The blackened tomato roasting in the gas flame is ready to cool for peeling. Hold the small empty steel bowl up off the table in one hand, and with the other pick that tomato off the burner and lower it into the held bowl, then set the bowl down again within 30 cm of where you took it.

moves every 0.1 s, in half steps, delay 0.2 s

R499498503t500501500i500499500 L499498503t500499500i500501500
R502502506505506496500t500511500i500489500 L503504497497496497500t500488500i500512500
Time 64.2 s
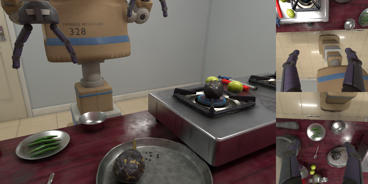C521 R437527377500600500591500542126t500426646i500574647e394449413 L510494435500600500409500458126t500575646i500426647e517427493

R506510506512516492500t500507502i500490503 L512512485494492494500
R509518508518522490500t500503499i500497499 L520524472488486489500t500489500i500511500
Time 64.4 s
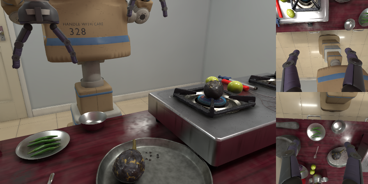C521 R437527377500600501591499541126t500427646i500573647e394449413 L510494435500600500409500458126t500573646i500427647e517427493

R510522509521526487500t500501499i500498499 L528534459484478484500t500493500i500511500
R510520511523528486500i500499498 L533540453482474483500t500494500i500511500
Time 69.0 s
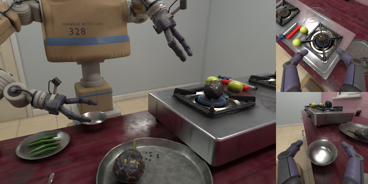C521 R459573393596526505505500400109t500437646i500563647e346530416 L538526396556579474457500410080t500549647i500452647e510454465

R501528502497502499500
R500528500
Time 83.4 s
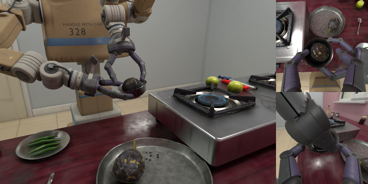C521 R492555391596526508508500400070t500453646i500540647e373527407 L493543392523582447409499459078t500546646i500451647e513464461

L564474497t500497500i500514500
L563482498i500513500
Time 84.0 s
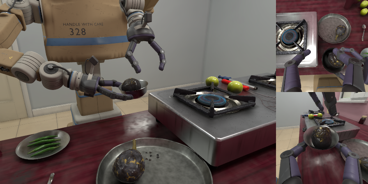C521 R492555391596526508508500400070t500454646i500541647e372527407 L510535391523582448409499459063t500539646i500460646e525459466

hold
hold
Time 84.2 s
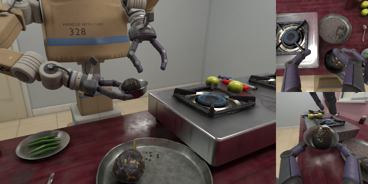C521 R491555391596526508508500400070t500454646i500541647e372527407 L510534391523582448409499459062t500539646i500461646e526459466

hold
hold
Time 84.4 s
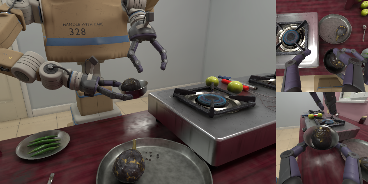C521 R491555391596526508508500400070t500454646i500541647e372527407 L510534391523582448409499459062t500539646i500461646e526459467

L499498503
hold
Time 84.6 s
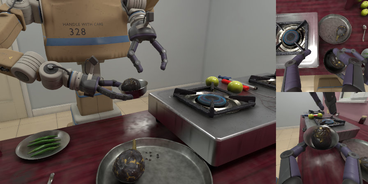C521 R491555391596526508508500400070t500454646i500541647e372527407 L510534391523582448409499459062t500539646i500461646e526459466

hold
hold
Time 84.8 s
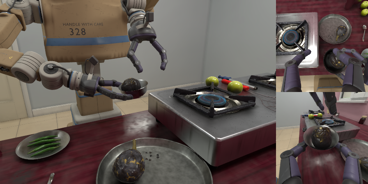C521 R491555391596526508508500400070t500454646i500541647e372527407 L510534391523582448409499459062t500539646i500461646e526459466

R488508502499502503500
R473520501497502505500
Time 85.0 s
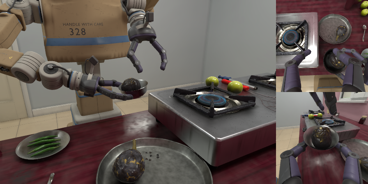C521 R491555391596526508508500400070t500454646i500541647e372527407 L510534391523582448409499459062t500539646i500461646e526459466

R460534499496504508500
R451544498496504512500
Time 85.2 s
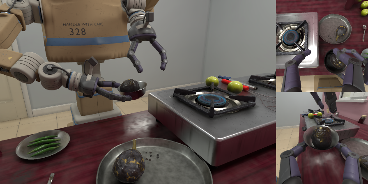C521 R490557390596527507507500400070t500454646i500541647e371527407 L510535391523582448409499459062t500539646i500461646e526459466

R446546497496504512500
R446548495496506512500
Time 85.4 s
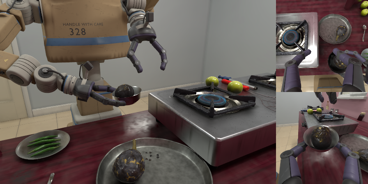C521 R485561390595531505506499400070t500454646i500541647e368528408 L510534391523582448409499459062t500539646i500461646e526459466

R453546499498506511500
R460546499497504509500
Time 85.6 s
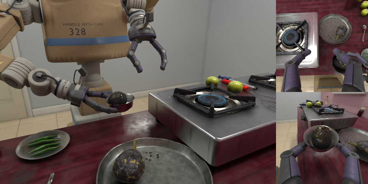C521 R478567389594535503504497400070t500454646i500541647e363528409 L510534391523582448409499459062t500539646i500461646e526459466

R475540500497502505500e493504504
R487536500
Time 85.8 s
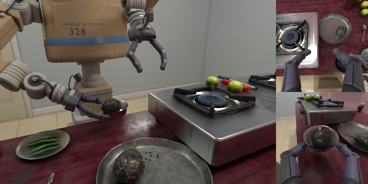C521 R473573389592539500502496400070t500454646i500541647e360529410 L510534391523582448409499459062t500539646i500461646e526459466

R496528499
R499522504
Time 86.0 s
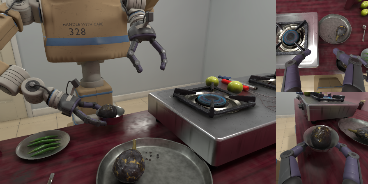C521 R471578388591541500502496400070t500454646i500541647e358530411 L510534391523582448409499459062t500539646i500461646e526459466

R499512504
hold
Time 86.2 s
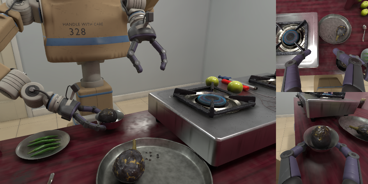C521 R471581388591540500502496400070t500454646i500541647e359531411 L510535390523582448409499459062t500539646i500461646e526459466

hold
hold
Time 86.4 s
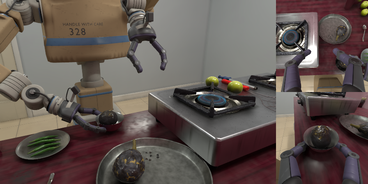C521 R470582388591540500502496400070t500454646i500541647e359532412 L510534390523582448409499459062t500539646i500461646e526459466

hold
hold
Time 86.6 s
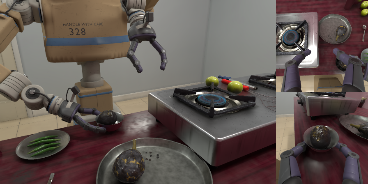C521 R470582388591540500502496400070t500454646i500541647e359532412 L510534390523582448409499459062t500539646i500461646e526459466

R503494501
hold
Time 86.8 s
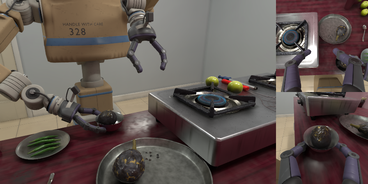C521 R470582388591540500502496400070t500454646i500541647e359532412 L510534390523582448409499459062t500539646i500461646e526459466

hold
hold
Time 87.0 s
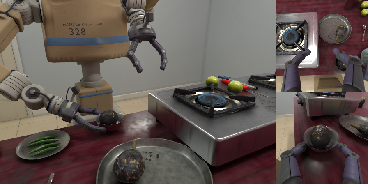C521 R471582388591540500502496400070t500454646i500541647e359532412 L510534390523582448409499459062t500539646i500461646e526459466

R501498504
R501502504
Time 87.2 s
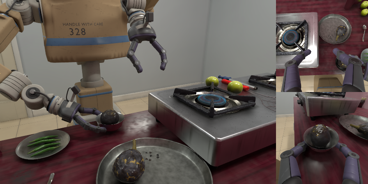C521 R471582388591541500502496400070t500454646i500541647e359531412 L510534390523582448409499459062t500539646i500461646e526459466

R501504504
R501504502
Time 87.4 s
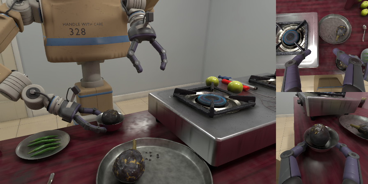C521 R471582388591541500502496400070t500454646i500541647e359532412 L510534390523582448409499459062t500539646i500461646e526459466

R501504502
R499504503
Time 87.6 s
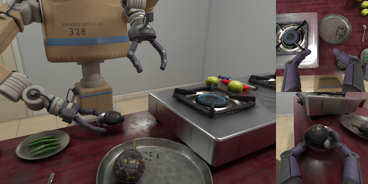C521 R471583388591540500502496400070t500454646i500541647e360532412 L510534390523582448409499459062t500539646i500461646e526459466

R499502503
R501496502
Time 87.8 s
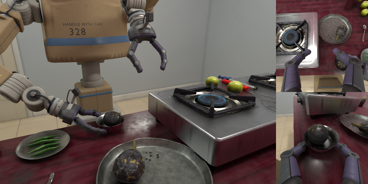C521 R471584388592540500502496400070t500454646i500541647e360532412 L510534390523582448409499459062t500539646i500461646e526459466

hold
hold
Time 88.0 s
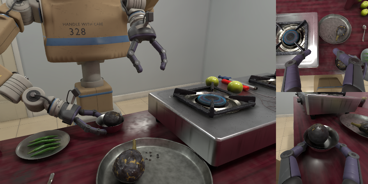C521 R471584388592540500502496400070t500454646i500541647e360532412 L510534391523582448409499459062t500539646i500461646e526459466

hold
hold
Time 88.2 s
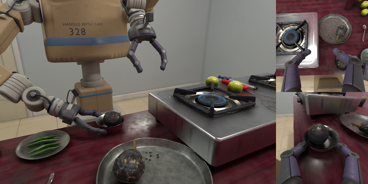C521 R471584388591540500502496400070t500454646i500541647e360532412 L510535390523582448409499459062t500539646i500461646e526459466

hold
Rt500512499i500484498
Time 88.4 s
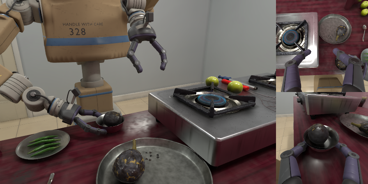C521 R471584388591540500502496400070t500454646i500541647e360532412 L510535390523582448409499459062t500539646i500461646e526459466

Rt500502500i500497500
Rt500498500i500502500
Rt500496500i500503500
Rt500493500i500509500
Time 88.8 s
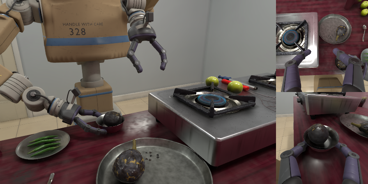C521 R471584388591540500502496400071t500454646i500541647e360532412 L510534390523582448409499459062t500539646i500461646e526459466

Rt500486500i500517500
Rt500492500i500513500
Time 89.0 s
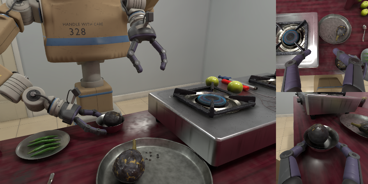C521 R471584388591540500502496400075t500452646i500543647e360532412 L510534390523582448409499459062t500539646i500461646e526459466

Rt500497500i500507500
hold
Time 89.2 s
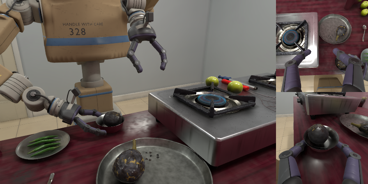C521 R471584388591540500502496400089t500445646i500551647e360532412 L510534391523582448409499459062t500539646i500461646e526459466

hold
R495494504
